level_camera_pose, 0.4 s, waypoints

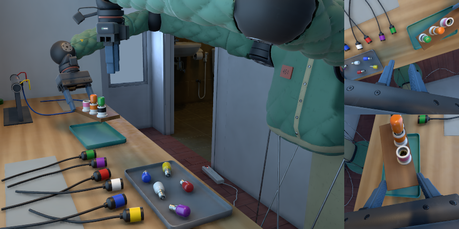R -306 281 1109, 40 82 -42, -73 0 -69, 69. L -161 125 909, 0 100 0, 11 0 99, 33. Camera 373, 0 27 96, 100 0 0
R424570527540582458427500431069 L460531477500600500511500599033

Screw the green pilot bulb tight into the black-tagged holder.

R426579530529581450414500449060 L460531476500600499509501600033
